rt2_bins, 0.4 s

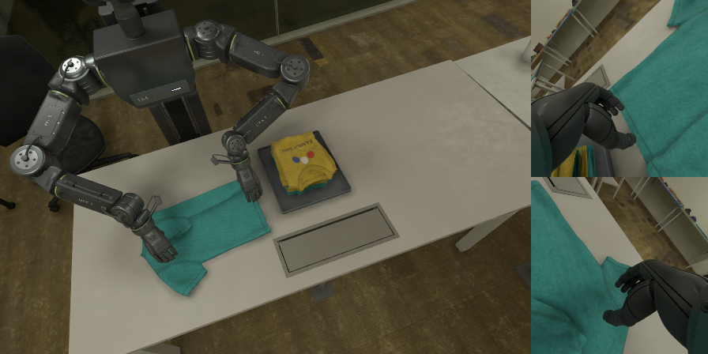R 574 -121 75, -10 -1 -99, 93 35 -10, 41, tips 13 13 105, 18 66 105, 3 66 105, -10 66 102, -23 68 92. L 472 174 75, -10 -1 -99, -99 -8 10, 41, tips 13 -12 105, 18 -66 106, 3 -66 105, -10 -66 102, -24 -68 92. Base. Camera 1035 147 997, -54 10 -83, 31 94 -10

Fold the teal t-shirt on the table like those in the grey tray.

0 184 137 129 130 114 128 127 128 128 128 128 128 128 128 128 128 128 128 128 128 128 128 182 132 129 129 113 128 124 128 128 128 128 128 128 128 128 128 128 128 128 128 128 128 128 128 128
